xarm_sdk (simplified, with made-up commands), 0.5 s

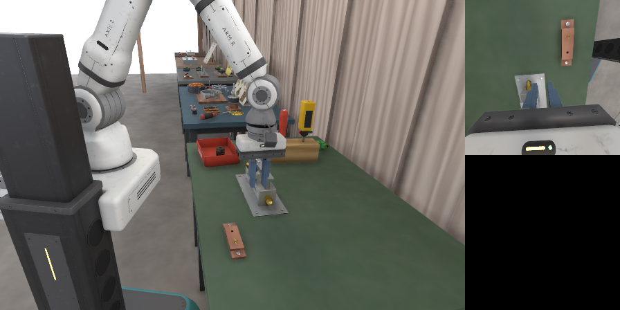R 8 -432 961, -1 0 -100, -32 95 0, 20. Base. Camera -617 -439 1310, 91 11 -41, 12 -99 2
arm.set_servo_cartesian([8.5, -432.5, 960.6, 179.9, -0.3, -161.5])
arm.set_gripper_position(152)
base.move(0.0, 0.0, 0.0)

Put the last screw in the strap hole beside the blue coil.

arm.set_servo_cartesian([-84.8, -397.7, 910.0, 179.7, -0.5, -161.5])
base.move(0.3, 0.0, 0.0)
